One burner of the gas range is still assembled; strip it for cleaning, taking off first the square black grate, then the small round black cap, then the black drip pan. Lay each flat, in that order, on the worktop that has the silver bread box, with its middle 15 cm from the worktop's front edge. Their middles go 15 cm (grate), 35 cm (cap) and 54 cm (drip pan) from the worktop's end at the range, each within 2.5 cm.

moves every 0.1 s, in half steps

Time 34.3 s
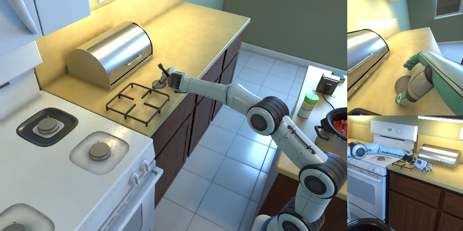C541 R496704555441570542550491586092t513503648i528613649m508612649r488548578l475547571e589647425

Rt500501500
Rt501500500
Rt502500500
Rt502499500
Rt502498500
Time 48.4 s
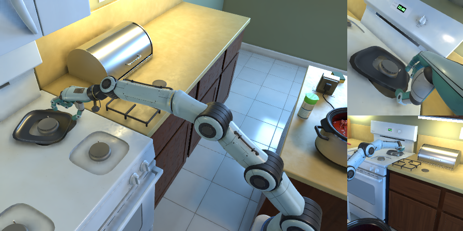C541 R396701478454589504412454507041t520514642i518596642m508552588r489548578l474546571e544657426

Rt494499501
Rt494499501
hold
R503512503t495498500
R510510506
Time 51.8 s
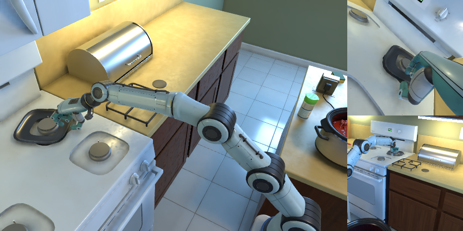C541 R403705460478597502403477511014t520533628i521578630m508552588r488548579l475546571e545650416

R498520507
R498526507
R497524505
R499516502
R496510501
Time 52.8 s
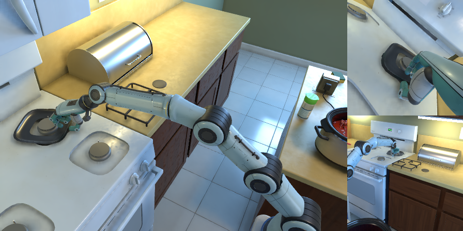C541 R400709462478598502403478511012t520534627i521576628m508552587r488548578l475546570e542654418

R494508499i501495499
R500508498t500503500i500499501m500500496r500500496l501501497
R501508498m500500496r500500497l500500497
R504508499r500501497l500501498
R506508499
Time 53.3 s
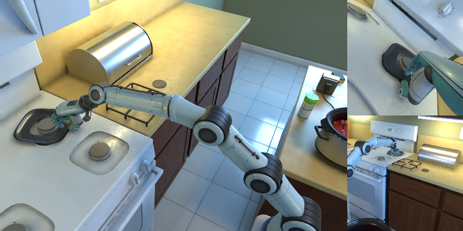C541 R400709462478598502403478511008t520537627i521574629m508552581r489548572l475547566e542654418

R506506499t501504500i500498500
R506506499m500500501r499501500
R506506499500500500500t501503499i501497499
R506504499t501504499i501497499m500501500
R502496500t501504499i501496499m500501499r500500499l500500499
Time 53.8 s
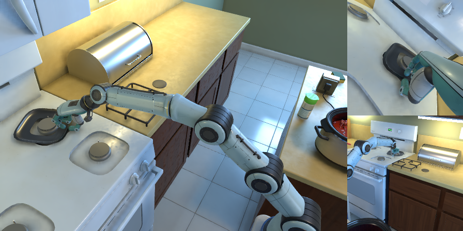C541 R402709462478598502403478511002t521541626i522570628m508552581r488549572l475548566e543653418

R500484498t501504499m500501498r500501498l500501498
R496476499501500506500t501504499i500497499m500500498r500501498
R496468499502500510500t500502500i500499501
R496468501501500514500t500503500m500500501r500500501l501499501
R496468501502500516500i500499501m500500502
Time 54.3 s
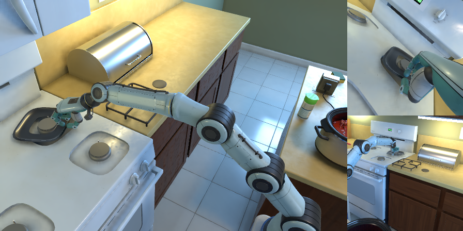C541 R401704462473596503404473511000t521544627i522567629m508553580r488549571l475548565e545651417

R496470501502500518500t500503500i500498500
R494474499502500516500t500503499r500500501l500500501
R486480501501500512500t500503499i500498499
R478490503t500503499i500498499m500500501
R478506503
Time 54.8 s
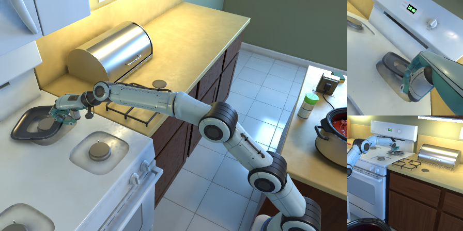C541 R398700462465594504407465510000t521547627i522565628m508552581r488549572l474548566e546649417

R484512502
R492510500i500499500
hold
Ri500499500
Rt500502499i500498500
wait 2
Rt500501500i500501500r500500501
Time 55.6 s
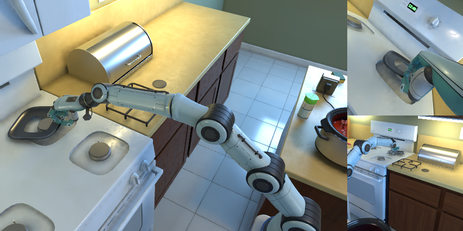C541 R396702462465593504407464510000t521547627i522563628m508552582r488549572l474548566e544652417

Rt500494502i499507501m500500503r500500502l501500502
Rt499487502i498514501r500500502l501498503
Rt499486501i498514501r500500502l501499505
Rt500490500m499500503r500500502l500499503
R502500500r500500502l500500502
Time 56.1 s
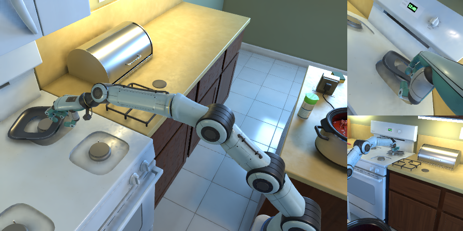C541 R396702462465593504407464510014t520533629i520579630m508552585r488549575l475546570e544652417

Rm500500503r500500502
Rr500499502
R506492501500500502500t499497500i499503500
R516478500501500504500t499494500i499507500r500499501
R530464503500498510500t500498500i500503500
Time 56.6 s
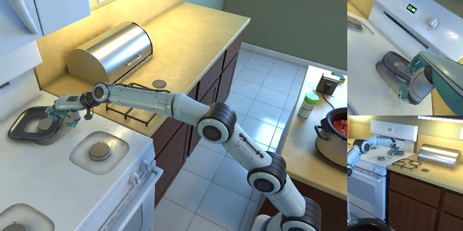C541 R398700462463593504408463510022t520528629i520584630m508552588r488548578l475546571e546650417

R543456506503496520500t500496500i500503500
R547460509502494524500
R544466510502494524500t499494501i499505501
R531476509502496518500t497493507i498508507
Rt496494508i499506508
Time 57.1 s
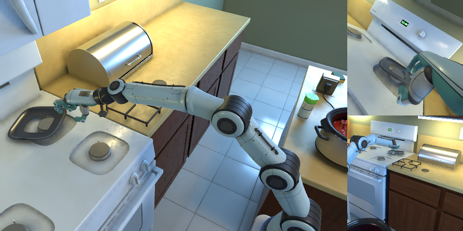C541 R405693464450586504414450506033t518521633i518592635m508552588r488548578l475546571e556642416

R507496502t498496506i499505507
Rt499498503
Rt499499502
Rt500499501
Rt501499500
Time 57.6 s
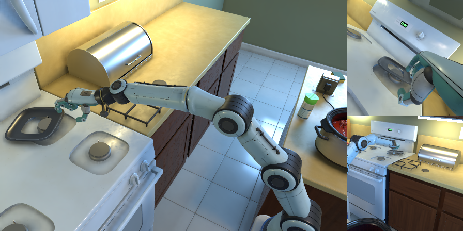C541 R405692464449586504414449506038t517517638i518595639m508552588r488548578l475546571e557641416

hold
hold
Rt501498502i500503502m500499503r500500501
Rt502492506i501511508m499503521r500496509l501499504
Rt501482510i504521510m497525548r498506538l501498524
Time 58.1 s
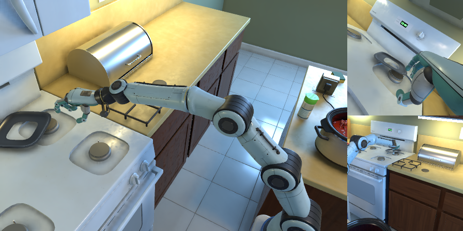C541 R405692464449586504414449506049t519511642i518604646m507552603r489545585l475545574e557641416

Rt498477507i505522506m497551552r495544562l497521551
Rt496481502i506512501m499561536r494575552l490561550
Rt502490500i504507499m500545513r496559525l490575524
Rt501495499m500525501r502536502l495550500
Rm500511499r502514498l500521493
